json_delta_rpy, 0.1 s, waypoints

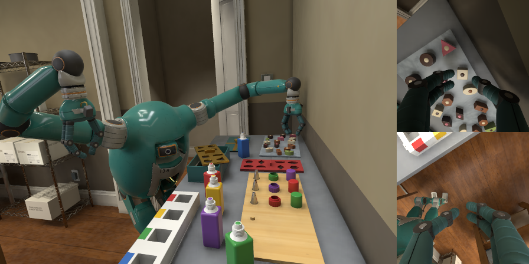R 332 -410 196, 0 0 -100, 11 -99 0, 12, tips 0 -15 145, 12 14 146, -12 14 147. L 473 523 57, 1 0 -100, 99 -10 1, 31, tips 0 25 146, 12 -23 146, -12 -23 146. Base. Camera 1017 -602 378, -72 65 -23, 68 73 -9

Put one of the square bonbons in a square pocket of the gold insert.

{"right": {"position": {"x": -0.3, "y": 0.0, "z": -0.5}, "rotation": {"roll": -0.1, "pitch": -0.2, "yaw": 0.0}, "thumb": {"thumb_x": 0.0, "thumb_y": -0.1, "thumb_z": 0.0}, "index": {"index_x": 0.0, "index_y": 0.1, "index_z": 0.0}, "middle": {"middle_x": 0.0, "middle_y": 0.2, "middle_z": 0.1}}, "left": {"position": {"x": -0.7, "y": -0.4, "z": -10.2}, "rotation": {"roll": 0.0, "pitch": 0.2, "yaw": -0.6}, "thumb": {"thumb_x": 0.0, "thumb_y": 0.0, "thumb_z": 0.1}, "index": {"index_x": 0.0, "index_y": -0.3, "index_z": 0.1}, "middle": {"middle_x": 0.0, "middle_y": -0.3, "middle_z": 0.1}}, "base": {"forward": 0.0, "left": 0.4, "turn_left": 0.0}}
